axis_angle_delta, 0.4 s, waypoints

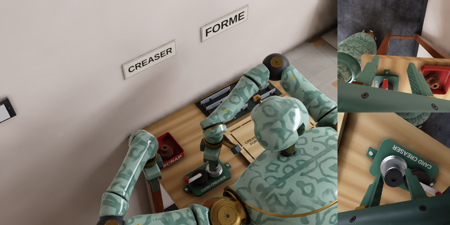R 373 72 77, 0 0 -100, -66 75 0, 42. L 397 311 147, -1 -2 -100, 98 -18 0, 54. Base. Camera -413 635 1513, 57 -30 -76, -54 -84 -8

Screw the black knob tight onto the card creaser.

right position: 0.0 0.0 0.1; rotation: -0.01 -0.01 -1.00 49.4; gripper: 0.0
base: 0.0 0.0 0.0
